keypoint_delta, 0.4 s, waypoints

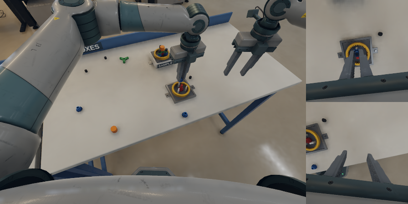R 349 427 422, 0 100 0, 100 0 -2, 60. L 131 483 445, 0 100 0, 94 0 35, 13. Base. Camera 564, 0 84 54, 100 0 0

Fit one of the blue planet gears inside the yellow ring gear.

R500500500500500500500500500 L500523500488499496512499505 B500500500
